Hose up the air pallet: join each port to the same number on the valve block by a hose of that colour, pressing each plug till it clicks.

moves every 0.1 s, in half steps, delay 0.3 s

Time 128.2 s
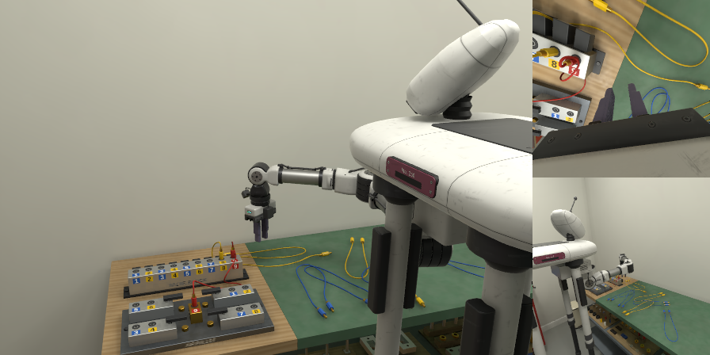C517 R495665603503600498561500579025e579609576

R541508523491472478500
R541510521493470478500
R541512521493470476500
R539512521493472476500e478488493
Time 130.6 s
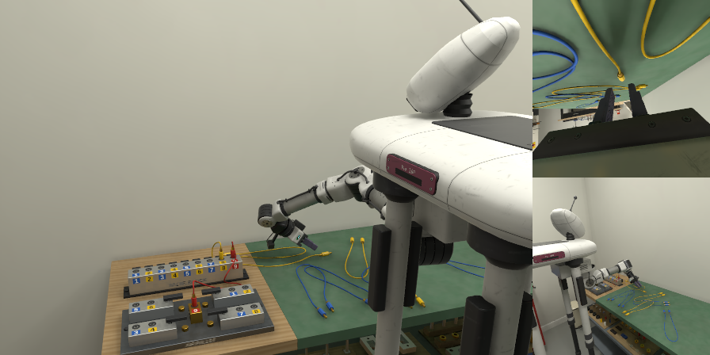C517 R541683627571564529463499593025e572606575

R530514513498500498500
R542520517
R542526517500498500500e524506505
R530532513e512510504
R518530510
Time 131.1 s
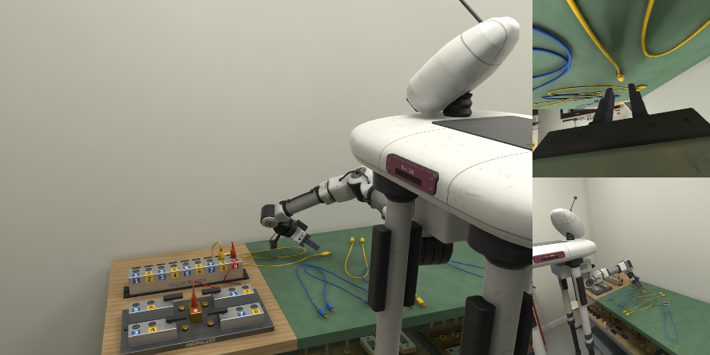C517 R545686629571564528463501593025e576608575

R510522506
R506514502
R504510500
hold
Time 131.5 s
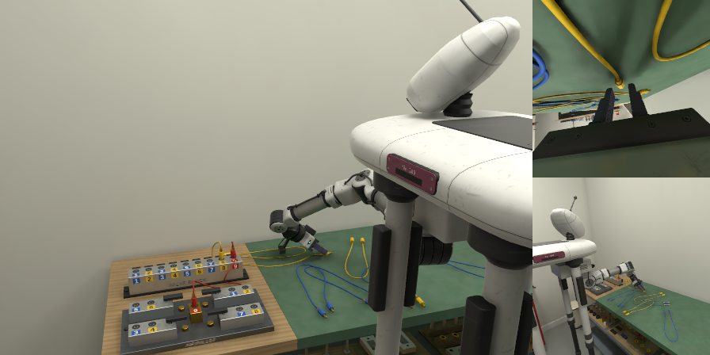C517 R551691632571564529462500592025e578609576

hold
R500500500500500500474
hold
hold
